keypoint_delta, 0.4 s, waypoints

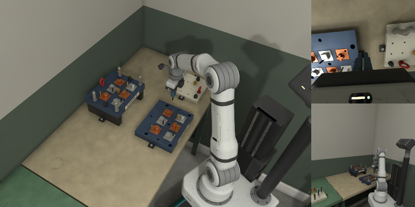R 134 1044 1019, 0 100 1, 50 -1 86, 5. Base. Camera 1142, 3 74 67, 100 -4 0

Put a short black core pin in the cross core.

R471506446501500503496500495 B500500500
